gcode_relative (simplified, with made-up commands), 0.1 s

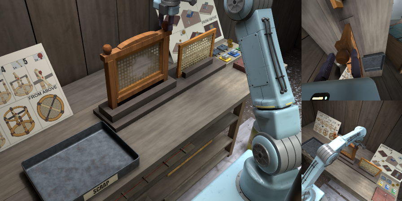R 617 -127 308, 0 1 -100, -100 8 0, 43. Base. Camera -98 618 779, 58 -52 -63, -67 -74 0

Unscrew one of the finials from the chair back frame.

G91 G1 X1.5 Y3.1 Z-0.1 A0.1 B0.0 C-11.0 S43.2
